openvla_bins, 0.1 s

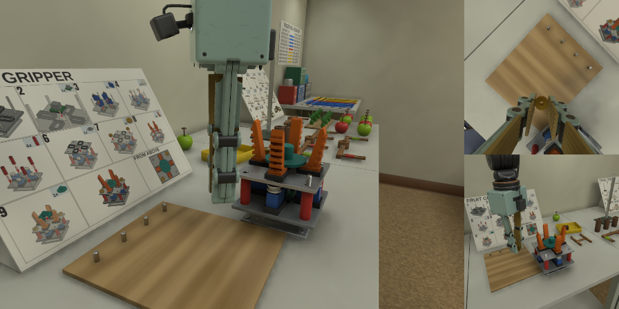R -15 40 399, -3 95 31, -20 -31 93, 24. Base. Camera 278, 2 -95 -31

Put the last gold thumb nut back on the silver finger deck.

137 113 125 128 99 118 0 128 128 128
